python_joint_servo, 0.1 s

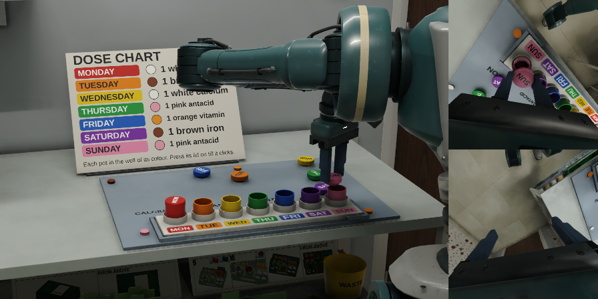R joints 95 40 -84 114 -83 96 -105, 396 -129 239, 0 0 -100, 0 100 0, 110. L joints 74 58 -91 123 -105 82 -63, 366 221 86, 1 0 -100, -79 61 0, 39. Torso joints 414. Base. Camera -1117 333 641, 94 7 -32, 8 -100 1
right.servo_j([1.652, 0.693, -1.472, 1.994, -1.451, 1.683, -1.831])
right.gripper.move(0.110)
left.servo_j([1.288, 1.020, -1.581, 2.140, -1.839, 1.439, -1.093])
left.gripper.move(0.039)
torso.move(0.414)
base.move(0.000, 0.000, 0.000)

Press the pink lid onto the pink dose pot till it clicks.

right.servo_j([1.652, 0.693, -1.471, 1.995, -1.451, 1.683, -1.830])
left.servo_j([1.281, 0.986, -1.591, 2.135, -1.854, 1.431, -1.061])
left.gripper.move(0.033)
